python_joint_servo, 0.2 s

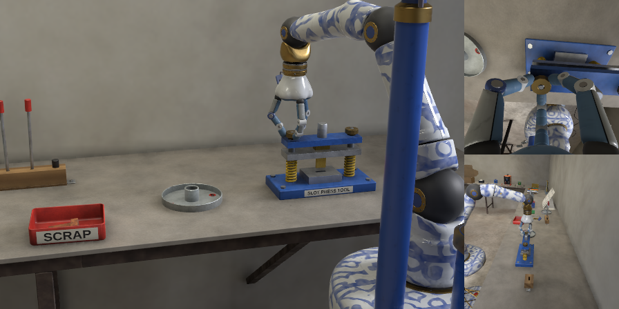R joints -14 24 0 80 0 76 130, 538 121 155, 0 0 -100, -44 -90 0, 27, tips 0 -22 145, 18 10 145, -18 10 145. Torso joints 398. Base. Camera -1044 708 657, 92 -25 -32, -26 -97 0
arm.servo_j([-0.245, 0.418, 0.001, 1.402, 0.002, 1.320, 2.276])
arm.gripper.move(0.027)
arm.move_thumb(0.000, -0.022, 0.145)
arm.move_index(0.018, 0.010, 0.145)
arm.move_middle(-0.018, 0.010, 0.145)
torso.move(0.398)
base.move(0.000, 0.000, 0.000)

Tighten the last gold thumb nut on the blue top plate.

arm.servo_j([-0.281, 0.416, -0.048, 1.405, 0.022, 1.320, 2.524])
arm.gripper.move(0.012)
arm.move_thumb(0.000, -0.013, 0.142)
arm.move_index(0.004, 0.006, 0.139)
arm.move_middle(-0.005, 0.003, 0.139)
